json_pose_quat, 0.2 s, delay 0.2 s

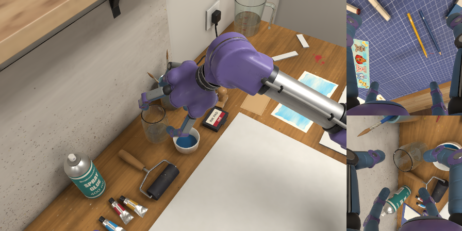R 759 -458 931, 60 -6 -80, -45 80 -39, 106, tips 0 -63 179, 62 0 179, 0 62 179, -63 0 179. L 736 258 892, 0 0 -100, 0 -100 0, 195, tips 0 110 179, 110 0 179, 0 -110 179, -110 0 179. Camera 528 -40 1508, 28 -54 -79, -93 -37 -8
{"right": {"position": [0.759, -0.458, 0.931], "rotation": [0.291, -0.287, 0.904, -0.124], "gripper": 0.106, "thumb": [0.000, -0.063, 0.179], "index": [0.062, 0.000, 0.179], "middle": [0.000, 0.062, 0.179], "ring": [-0.063, 0.000, 0.179]}, "left": {"position": [0.736, 0.258, 0.892], "rotation": [0.001, -1.000, 0.000, 0.000], "gripper": 0.195, "thumb": [0.000, 0.110, 0.179], "index": [0.110, 0.000, 0.179], "middle": [0.000, -0.110, 0.179], "ring": [-0.110, 0.000, 0.179]}}

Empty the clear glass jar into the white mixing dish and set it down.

{"right": {"position": [0.765, -0.453, 0.924], "rotation": [0.254, -0.298, 0.911, -0.130], "index": [0.063, 0.000, 0.179], "middle": [0.000, 0.063, 0.179]}, "left": {"rotation": [0.000, -1.000, 0.000, 0.000]}}
